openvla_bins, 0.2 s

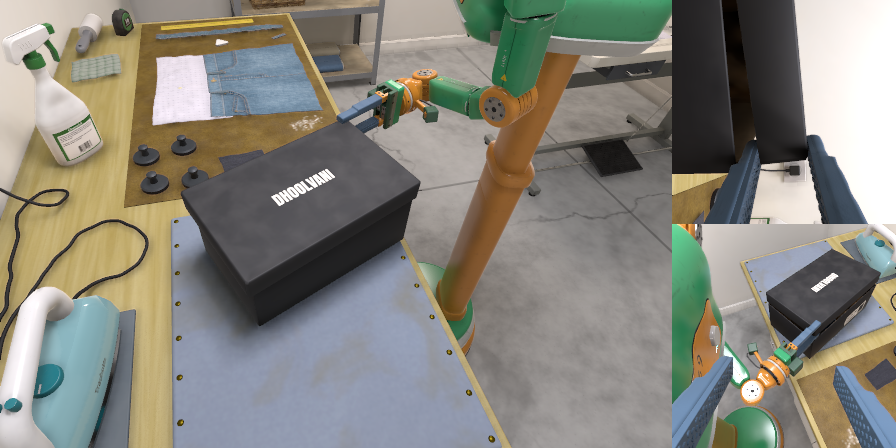R 130 -561 690, -10 100 0, -98 -9 15, 80. L 14 -177 758, -75 49 -44, 4 -63 -77, 35. Camera 583, 3 -68 -73

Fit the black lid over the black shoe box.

128 128 128 128 128 128 255 128 125 131 128 128 128 80
